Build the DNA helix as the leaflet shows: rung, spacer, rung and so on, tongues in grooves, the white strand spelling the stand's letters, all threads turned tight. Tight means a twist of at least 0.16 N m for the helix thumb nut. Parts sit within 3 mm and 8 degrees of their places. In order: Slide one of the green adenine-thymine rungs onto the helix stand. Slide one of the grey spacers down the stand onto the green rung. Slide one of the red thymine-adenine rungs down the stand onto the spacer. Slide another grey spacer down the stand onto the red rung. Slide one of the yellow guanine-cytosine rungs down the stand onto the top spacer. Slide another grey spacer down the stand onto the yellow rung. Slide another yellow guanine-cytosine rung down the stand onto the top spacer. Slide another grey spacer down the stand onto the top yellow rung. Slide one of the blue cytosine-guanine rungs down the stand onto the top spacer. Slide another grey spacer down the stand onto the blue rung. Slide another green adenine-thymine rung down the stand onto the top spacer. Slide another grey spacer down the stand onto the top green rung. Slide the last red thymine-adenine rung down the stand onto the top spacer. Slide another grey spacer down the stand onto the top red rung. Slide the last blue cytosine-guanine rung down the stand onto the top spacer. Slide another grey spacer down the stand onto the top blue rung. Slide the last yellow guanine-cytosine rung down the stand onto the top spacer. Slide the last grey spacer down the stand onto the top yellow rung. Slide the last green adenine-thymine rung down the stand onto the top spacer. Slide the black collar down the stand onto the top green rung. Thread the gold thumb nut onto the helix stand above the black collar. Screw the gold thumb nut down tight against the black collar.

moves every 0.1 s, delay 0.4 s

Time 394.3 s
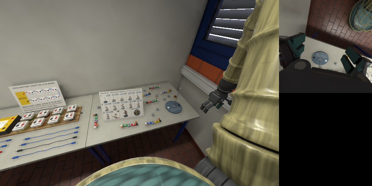C541 R630638362500600499405500468112e579476326 E481541

hold
B504500500
B515500499
R499500501 B529500497
B541500496
B551500495
B557500494
B558500494
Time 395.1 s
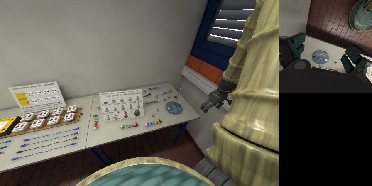C540 R630637362500600500405500468112e579476327 E481541

B555500495
B548500496
B536500497
B523500498
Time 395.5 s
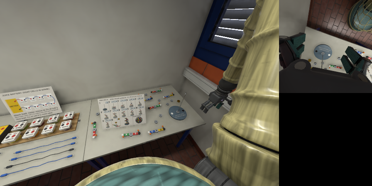C541 R630638362500600499405500468112e579476326 E481541

hold
hold
hold
hold
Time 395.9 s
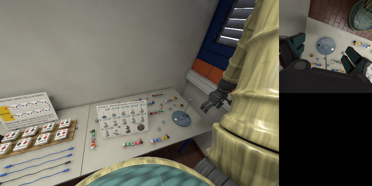C541 R630638362500600499405500468112e579476325 E481541

hold
hold
hold
hold
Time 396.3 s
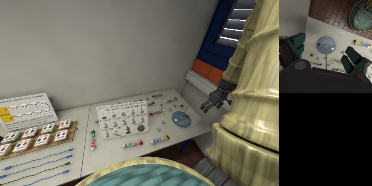C541 R630638362500600499405500468112e579476326 E481541

E488501
E462504
E434507
E417509
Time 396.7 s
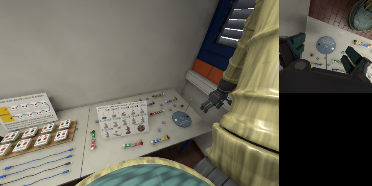C541 R630638362500600499405500468112e579476326 E481541

E423508
E448505
hold
hold
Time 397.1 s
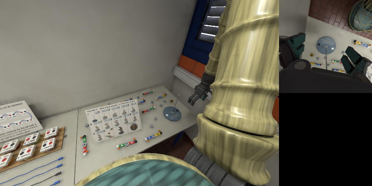C542 R598637388500600499415500448112e556476342 E468542

hold
hold
hold
hold
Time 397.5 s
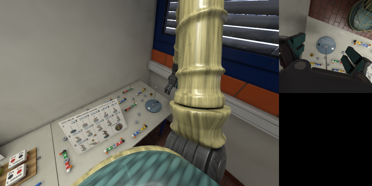C543 R568637403500600499425500434112e535475350 E458543

R493502494499502499460
R485505488498505498460
R475508482497508497460
R468510477496510497460
R463513472495512497466
R460514470494514497500e445512500
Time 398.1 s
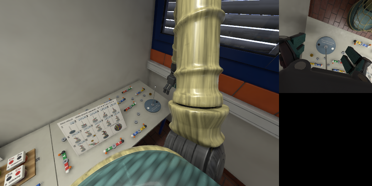C543 R565638402501600498424500435109e530476351 E458543

R459514468493514497500
R457515468493514497500
R458514469493514497500
R460514469493514498500e456515494
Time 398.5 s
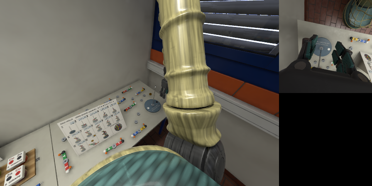C543 R551643392505600492414500449047e510480351 E458543

R459515469493514499500e462515494
R458515469493515499500e466515494
R458515469493515500500e470514494
R459514469493514500500
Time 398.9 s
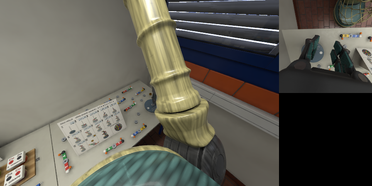C543 R533649378508598480405501468047e488486349 E458543

R459515469492514501500
R458515470492514501500
R458515470493514501500e486511500
R458515470493515502500e488511501
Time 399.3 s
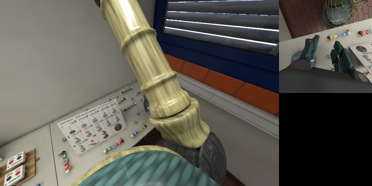C543 R515656365504595470401501490047e473493346 E458543

R458514469493515502500
R459515470493514503500
R459515471493514503500e501511513
R458516470493515504500e501514515
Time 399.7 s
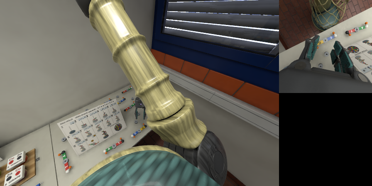C543 R499662353498592460400501508047e467497345 E458543

R458517470493515504500e504515518
R458517470493515504500e507517521
R459517472494515505500e508520524
R460518473494514505500
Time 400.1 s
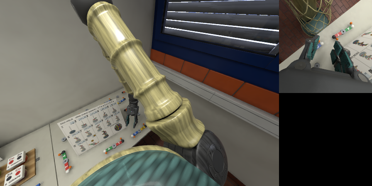C543 R479670338485587452405501531047e463504348 E458543

R465518476495512504500
R472517480496510504500
R480514486498506503500e499521513
R487511492500503502500e495516505
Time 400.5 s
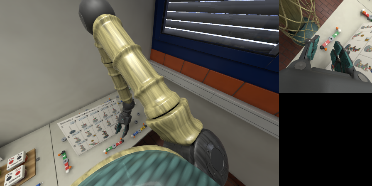C543 R461678325470581449414501551047e464513357 E458543

R492507496
R496504498
hold
hold
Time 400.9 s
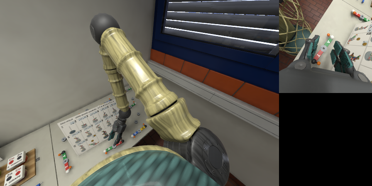C543 R450685317462577449421501561047e463522362 E458543

hold
hold
R499510498
R498520496
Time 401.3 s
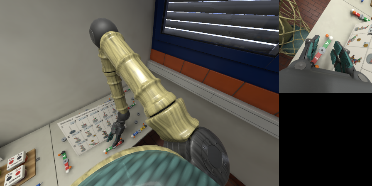C543 R449687317461577450421500561047e463523363 E458543

R497524496
R497523497e491525505
R499521497500500500500e491523503
R499517498
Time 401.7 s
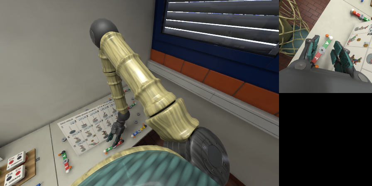C543 R449690316461577449421500561047e461528365 E458543

R499513499
R500510500
R500507500
R500504500
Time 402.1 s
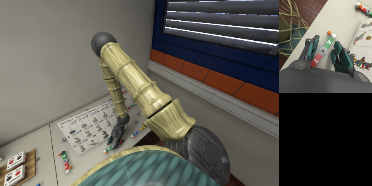C543 R448699315461577449421500561047e458538366 E458543

hold
hold
hold
R500500500500500500460
